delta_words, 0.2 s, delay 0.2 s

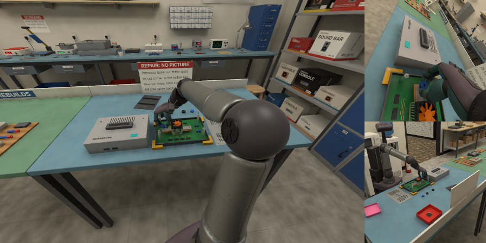R -93 422 524, 0 100 0, -95 0 33, 17, tips 16 31 124, 24 63 125, 5 62 125, -10 43 56, -22 42 51. Base. Head -24 37. Camera 1342, 0 60 80, 100 0 0

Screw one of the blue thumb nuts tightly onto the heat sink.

R right 1 down 4 tipaway 0 close 15t502520493i498490497m500492497r500500500l501500500 B500500500
